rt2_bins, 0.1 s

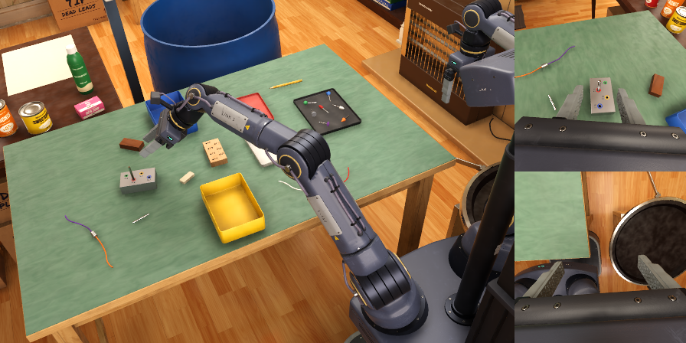R 356 -267 179, 0 0 -100, 0 -100 0, 110. L 633 550 154, 35 71 -62, 90 -44 1, 50. Base. Camera -449 670 1017, 67 -26 -69, -44 -89 -9

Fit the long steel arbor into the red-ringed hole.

1 128 128 128 128 128 128 0 128 128 128 128 128 128 140 128 128 128
